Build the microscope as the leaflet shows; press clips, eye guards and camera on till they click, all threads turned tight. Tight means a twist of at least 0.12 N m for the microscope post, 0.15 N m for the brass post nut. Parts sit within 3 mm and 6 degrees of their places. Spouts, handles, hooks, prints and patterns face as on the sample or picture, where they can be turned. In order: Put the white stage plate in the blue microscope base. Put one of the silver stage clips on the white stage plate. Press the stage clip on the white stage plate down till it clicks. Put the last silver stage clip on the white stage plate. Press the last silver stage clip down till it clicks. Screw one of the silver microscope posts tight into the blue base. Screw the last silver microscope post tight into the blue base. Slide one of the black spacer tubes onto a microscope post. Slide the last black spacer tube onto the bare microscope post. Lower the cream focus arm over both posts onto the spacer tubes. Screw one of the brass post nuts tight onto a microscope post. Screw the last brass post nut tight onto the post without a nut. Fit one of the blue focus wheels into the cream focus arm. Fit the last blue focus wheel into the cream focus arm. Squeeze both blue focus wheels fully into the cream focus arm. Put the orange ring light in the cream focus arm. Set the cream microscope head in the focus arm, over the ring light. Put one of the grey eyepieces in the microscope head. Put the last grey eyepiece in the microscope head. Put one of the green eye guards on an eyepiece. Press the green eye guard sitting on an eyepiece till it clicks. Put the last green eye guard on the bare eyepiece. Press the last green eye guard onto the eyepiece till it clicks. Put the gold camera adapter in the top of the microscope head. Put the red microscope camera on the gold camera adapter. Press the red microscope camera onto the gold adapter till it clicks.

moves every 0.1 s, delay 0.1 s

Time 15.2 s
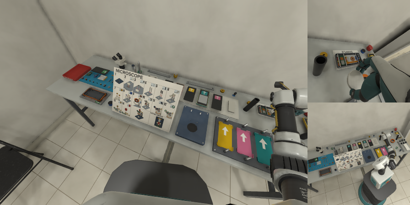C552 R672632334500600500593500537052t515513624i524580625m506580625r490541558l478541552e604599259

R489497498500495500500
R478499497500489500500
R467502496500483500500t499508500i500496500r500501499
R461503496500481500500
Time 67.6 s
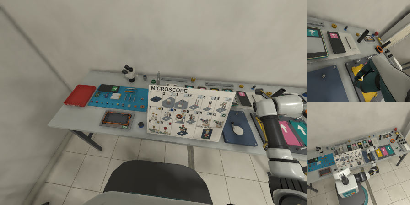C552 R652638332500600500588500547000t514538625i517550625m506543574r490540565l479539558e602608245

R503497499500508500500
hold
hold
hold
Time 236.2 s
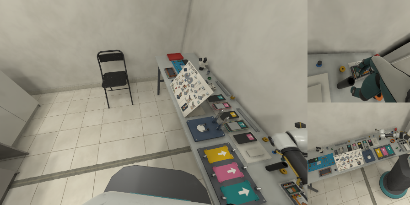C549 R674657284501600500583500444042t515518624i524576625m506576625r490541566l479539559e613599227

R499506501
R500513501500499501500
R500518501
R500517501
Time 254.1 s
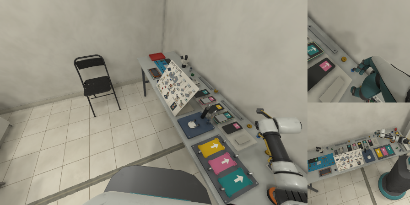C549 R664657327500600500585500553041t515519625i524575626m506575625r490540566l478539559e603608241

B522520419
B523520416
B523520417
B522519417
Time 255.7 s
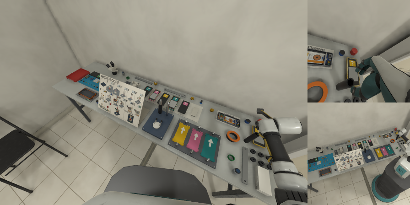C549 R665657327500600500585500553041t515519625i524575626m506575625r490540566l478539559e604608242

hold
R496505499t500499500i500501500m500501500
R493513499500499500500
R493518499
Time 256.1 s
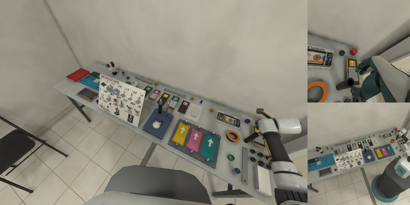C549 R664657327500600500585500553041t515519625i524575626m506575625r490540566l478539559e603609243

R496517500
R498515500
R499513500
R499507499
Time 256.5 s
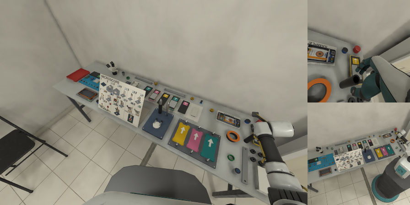C549 R663666327500600500585500553042t515518625i524575626m506575625r490540566l478539559e600612244

hold
hold
hold
Rt500506500i500493500m500495500
hold
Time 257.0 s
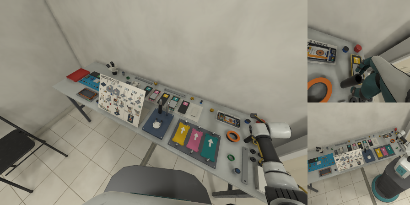C549 R663667327500600500585500553042t515518625i524575626m506575625r490540566l478539559e600612244

Rt500506500i500492500m500495500
Rt500505500i500492500m500495500
Rt500505500i500492500m500495500
Rt500505500i500492499m500495500
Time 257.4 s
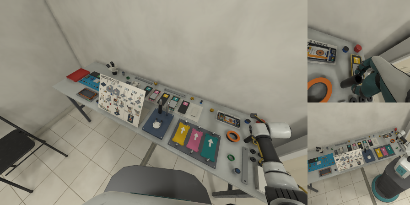C549 R663667327500600500585500553027t515525625i524566626m506569626r490540566l478539559e600612244

Rt500500499i500498499m500494500
Rm500494500
Rt501506499i499495499m500499499
Rt501513498i499493499m500499499r500500498l501500498
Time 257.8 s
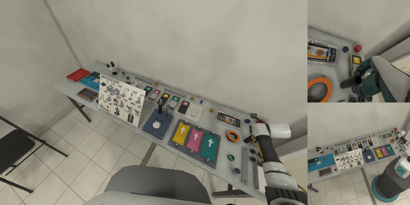C549 R663667327500600500585500553025t515523625i524563626m506563626r490540566l478539559e600612244

Rt501510499i499494499m500500499r500500497
Rt501510498m500498499l501500497
Rr500500497
Rr500500497l500500498
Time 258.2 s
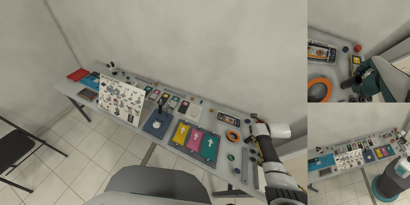C549 R663667327500600500585500553023t515526625i524563626m506565626r490540563l479539557e600612244

Rm500497498l500500498
Ri499493498r500501497l500501498
R499496500l500501498
R499490500r500501498
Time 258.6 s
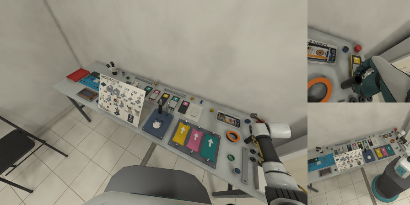C549 R663667327500600500585500553023t515526625i524563626m507565625r490541560l479540554e600612244

R498479500
R497467501500499500500t501510498r500501499l500501499
R490461507500497500500r500501499
R477462517500493500500t501511498m500496499r500501498
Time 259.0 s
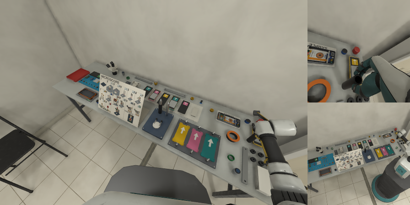C549 R662659327500600500584500554023t515526625i525563626m507565625r490542559l478541553e602610242

R464467526500489500500i498493498l500500499
R457471532500487500500
R456473534500487500500r500501499l500500499
R456473534500487500500
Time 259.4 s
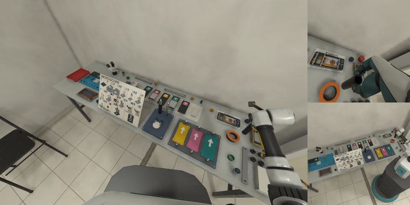C549 R647646339500600500575500566023t514526625i524563626m507565625r490542557l478541552e599611248

R456473534500486500500
R456474533500486500500
R456474533500486500500
R456474533500487500500
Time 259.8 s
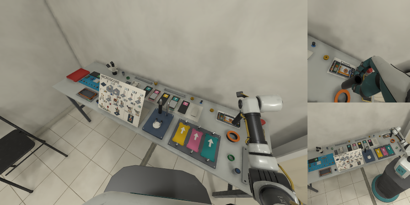C549 R631637352500600500561500579023t514526625i524563626m507565625r490543556l478541551e590614260

R456474533500487500500
R455474533500487501500
R456474533500487500500
R457474533500487500500
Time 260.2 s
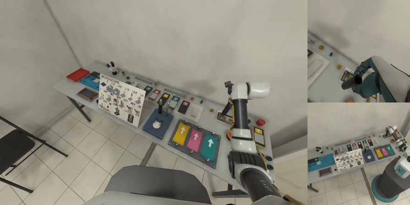C549 R614627364500600500547500588023t514526625i524563626m507565625r490543556l478541551e579612274

R456474533500486500500
R456474532501486500500
R457474531501487500500
R460476529500488500500
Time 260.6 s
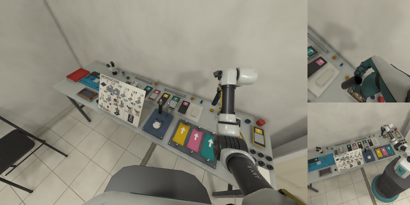C549 R598618377500600500530500595023t514526625i524563626m507565625r490543556l478541551e568607287

R467479524500490500500
R474485518500493500500
R484490511501496500500
R492494504
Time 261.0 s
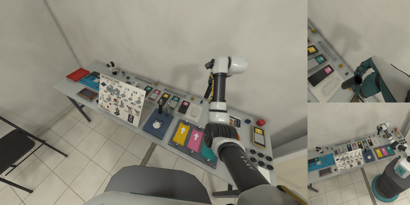C549 R588612385500600500520500598023t514526625i524563626m507565625r490543556l478541551e561600294

R498496500
hold
R499498499500500500500
hold
B495505506
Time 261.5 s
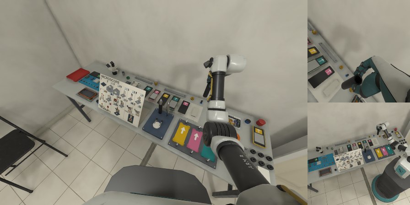C549 R588612385500600500519500598023t514526625i524563626m507565625r490543556l478541551e561600295

B486514517
B476523530
B469530540
B464534546
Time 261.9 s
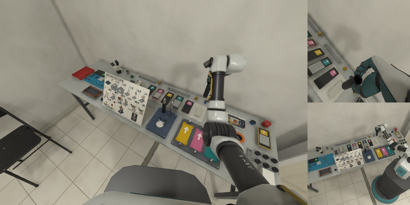C550 R586613384500600500519500598023t514526625i524563626m507565625r490543556l478541551e555601292

B462536548
B465533545
B470529539
R504501501 B478521529
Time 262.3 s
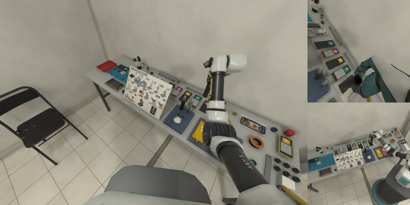C549 R588611385500600501519499598023t514526625i524563626m507565625r490543556l478541551e560600295

B488512516
hold
hold
hold
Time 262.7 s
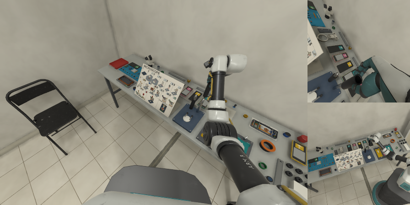C549 R588612386500600501519499598023t514526625i524563626m507565625r490543556l478541551e562600296

hold
hold
hold
R499505499500500501500t502517495i499490497m499494498
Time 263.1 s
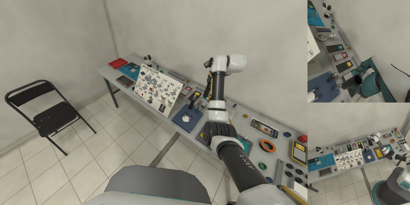C550 R587612385500600500519500598023t514526625i524563626m507565625r490543556l478541551e560600294

R502514502500501503500t502524493i498487496m499491497
R504517503500501504500t502524492i498486495
R502512502501501503500m500490496
R500506500t502517496i498489497m500493498r499500499
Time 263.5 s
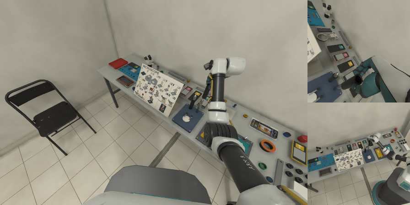C549 R588617386496600500520500598021t514527624i525562626m506565625r490543556l478541551e562601293

Ri498490497
hold
hold
hold
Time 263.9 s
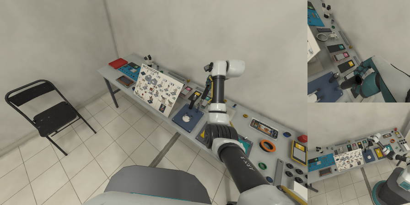C549 R588619386496600501521500598022t514527625i525562626m506565626r490543556l478541551e562602293

R500498500
R501499501501499498500
R501500501
R500503500501500498500
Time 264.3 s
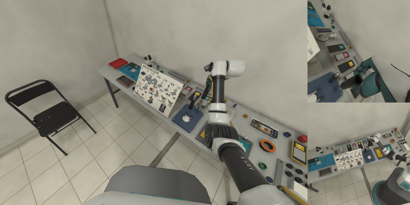C549 R589619387497600502520499598022t514527625i525562626m506565626r489543556l478541551e562602293

R499504499
R498505499t504517495
R499503499
R499503499
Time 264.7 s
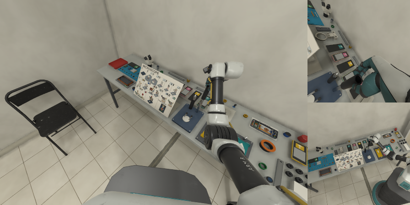C549 R589621387498600502520498598022t514527625i525562626m506565626r489543556l478541551e562603292

R499504499
R499504499
R499504499
R499503499
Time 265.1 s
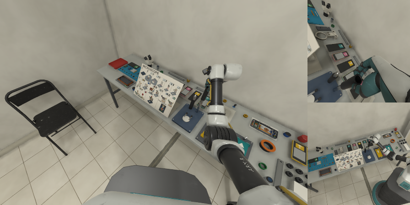C549 R589623387498600502520498598022t515527625i525562626m506565626r489543556l478541551e562603292

R499504499
R498504499
R498504499
R498504499
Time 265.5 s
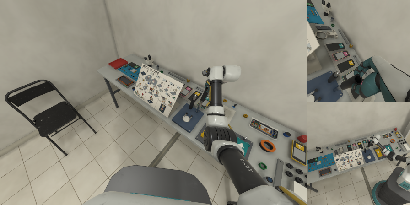C549 R589625387498600502520498598022t515527625i525562626m506565626r489543556l478541551e562604291

R499504499t501517495
hold
hold
hold
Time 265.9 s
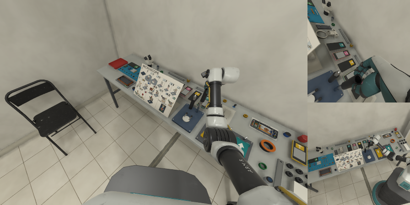C549 R589627387498600502520498598022t514527625i525562626m506565626r489543556l478541551e561605291

hold
hold
R499497499
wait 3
R499510499
R499522499
R499533498
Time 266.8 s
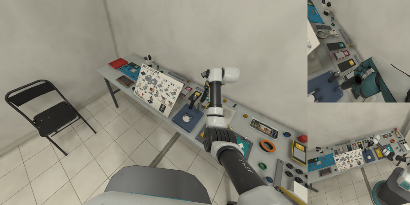C549 R589628387498600503520498598022t514527625i525562626m506565626r489543556l478541551e562605291

R499533499
R499533499
R498533499
R498534498
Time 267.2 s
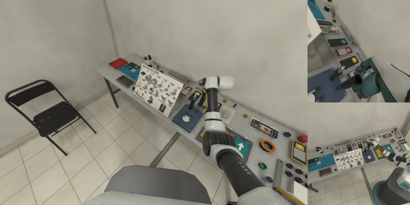C549 R589643387498600502520498598022t514527625i525562626m506565626r489543556l478541551e561608288

R498534498t503518495i498489496m500492496
R498533499t503520495i497488496m500491496
R498530499t504522494i497487496m500489496
R498523498t504523493m499489496
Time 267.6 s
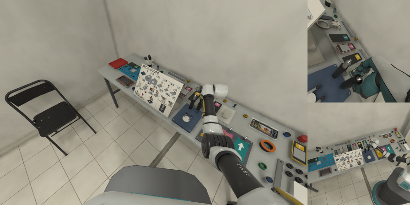C549 R589656387498600502520498598022t514527625i524562626m506565625r489543556l478541551e560609287

R498515498i498486495
R498508499
hold
hold
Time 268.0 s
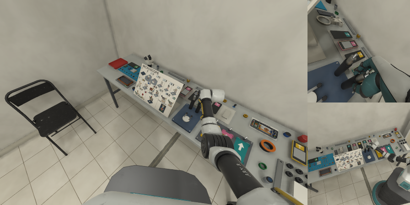C549 R589662387498600502520498598021t514527624i525561626m506565625r489543556l478541551e560609287

hold
Rt502512497i498494498m500494498
Rt500499500i499500500m500499500
Rt500498500i500502500m500502500
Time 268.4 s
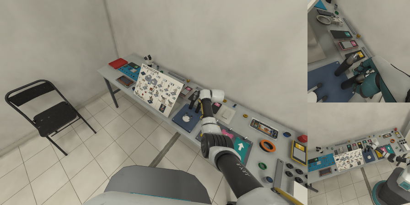C549 R589662387498600502520498598022t514526625i525562626m506566626r489543556l478541551e560609287

Rt500496500i500504500m500504500
Rt501491499i500514499m500510499r500499502l500500502
Rt501492499i499512499m500511499r501497503l501499504
Rt501496500i499508500m501505500r500498506l500499503
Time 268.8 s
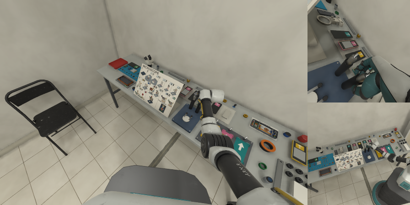C549 R589662387498600502520498598040t514519624i525573625m506574625r490542558l478541553e560609287

Rr500499503l501498505
Rt500502500r500500502
Rt500501500i500499500m500499500r500500502l501499504
Rm500499500
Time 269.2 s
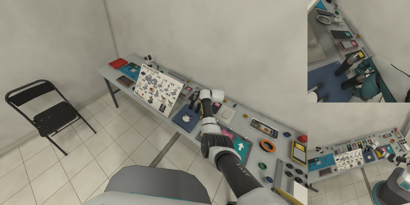C549 R589662387498600502520498598041t515519624i524575626m506575625r490540562l478539558e560609287

Rr500500502
Rr500500502
R499496499r500500502
R499485499r500500502
R499472499r500500502
R499462499
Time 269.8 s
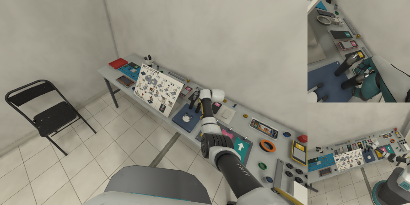C549 R589660387498600502520498598041t515519624i524574626m506574625r490540565l479539559e560609287

R500461497
R505466492500499500500
R512474484
R524489470499498500500
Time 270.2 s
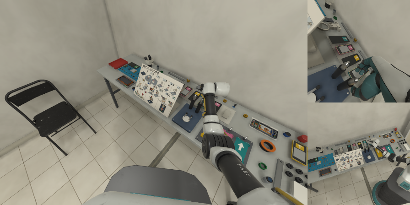C549 R590647386498600503520498598041t515519624i524574626m506574625r490540566l479539559e561609286

R532500460500498500500
R538508453500497500500
R539509452500497500500
R539509453499497500500
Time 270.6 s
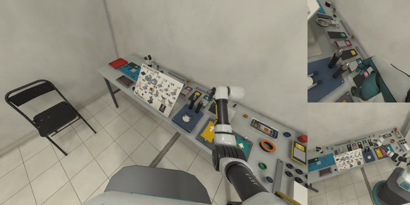C549 R601647373498600502517498598041t515519624i524574626m506574625r490540566l479539559e572616275

R538509453499497500500
R538509453500497500500
R538509452500497500500
R538509453500497500500
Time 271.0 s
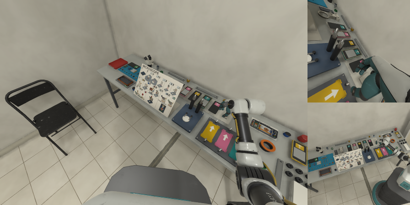C549 R616651356498600502513499599041t515519624i524574626m506574625r490540566l479539559e588617257

R538509453500497500500
R538509453500497500500
R538509453
R536508456499498500500
